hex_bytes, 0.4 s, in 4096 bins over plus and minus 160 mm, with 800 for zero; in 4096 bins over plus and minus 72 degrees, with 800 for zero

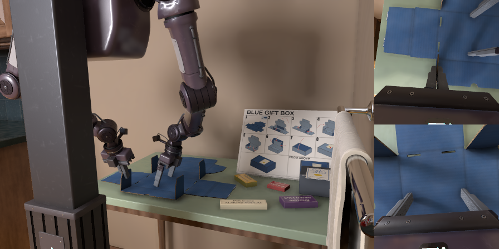R -108 428 1191, -32 94 14, 40 0 91, 110. L -249 385 1124, 17 91 39, 91 0 -40, 2. Base. Camera 1226, -1 17 99, 100 3 0

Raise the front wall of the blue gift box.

80480380380080080000096B8048308146567FCFF5800800800
